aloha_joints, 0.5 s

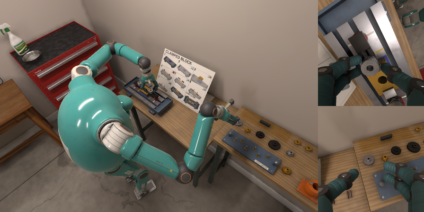R joints 38 51 4 111 41 -92 117, 563 -391 230, 69 -6 -72, -9 -100 0, 41, tips 0 -30 145, 12 29 146, -12 29 147. L joints 80 55 -66 119 85 -90 59, 382 129 122, 0 0 -100, -93 36 0, 32, tips 0 25 146, 12 -24 147, -12 -24 147. Torso joints 476. Base. Camera 5 -710 1066, 28 56 -78, 82 -56 -11
[1.395, 0.963, -1.154, 2.081, 1.481, -1.578, 1.030, 0.25, 0.000, 0.025, 0.146, 0.012, -0.024, 0.147, -0.012, -0.024, 0.147, 0.659, 0.899, 0.069, 1.936, 0.708, -1.605, 2.038, 0.33, 0.000, -0.030, 0.145, 0.012, 0.029, 0.146, -0.012, 0.029, 0.147, 0.476, 0.000, 0.000, 0.000]

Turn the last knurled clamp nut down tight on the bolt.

[1.382, 0.950, -1.127, 2.084, 1.470, -1.602, 2.158, 0.25, 0.000, 0.025, 0.146, 0.012, -0.024, 0.147, -0.012, -0.023, 0.147, 0.663, 0.901, 0.072, 1.939, 0.710, -1.608, 2.039, 0.33, 0.000, -0.031, 0.145, 0.012, 0.029, 0.146, -0.012, 0.029, 0.147, 0.475, 0.000, 0.000, 0.000]
